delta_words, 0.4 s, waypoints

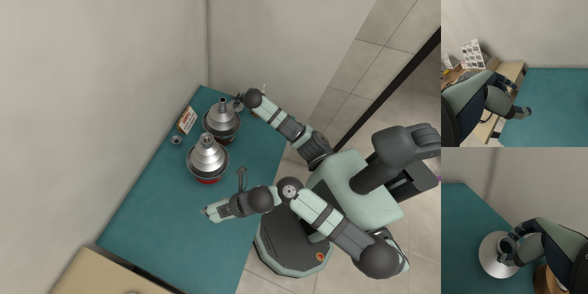R 124 1080 949, -35 94 7, 21 1 98, 35, tips 13 8 105, 20 56 105, 5 55 106, -8 34 50. L -7 724 209, -17 93 33, 90 1 44, 32, tips 13 -9 105, 13 -69 106, 6 -37 62, -8 -34 55. Base. Camera 1135, 2 86 51, 100 -2 0

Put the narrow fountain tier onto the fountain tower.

R left 2 up 21 near 4 ccw 3 close 15t500511499i499495499m500494498r500501499 L right 0 close 1t500500500i500499500m500500500r500500500 B500500500
